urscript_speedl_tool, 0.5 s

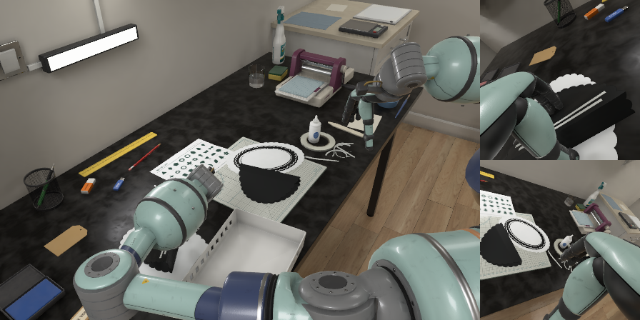R 262 473 762, 0 100 0, -18 0 98, 96, tips 15 -12 123, 21 106 124, 4 106 125, -13 107 122. L -188 745 700, -1 100 1, 100 1 -5, 65, tips 15 -7 124, 21 -87 125, 4 -87 125, -12 -87 122. Camera 773, -1 59 81, 100 1 0

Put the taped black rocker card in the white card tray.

speedl(in_tool([0.000, 0.000, 0.000, 0.00, 0.00, 0.00]), a=5) # right
rq_move(0) # right
set_thumb([0.000, 0.000, 0.000]) # right
set_index([0.000, 0.000, 0.000]) # right
set_middle([0.000, 0.000, 0.000]) # right
set_ring([0.000, 0.000, 0.000]) # right
speedl(in_tool([0.000, -0.001, 0.013, 0.00, 0.00, 0.00]), a=5) # left
rq_move(95) # left
set_thumb([-0.001, 0.000, 0.000]) # left
set_index([0.000, 0.009, 0.000]) # left
set_middle([0.000, 0.013, 0.000]) # left
set_ring([-0.002, 0.004, 0.000]) # left
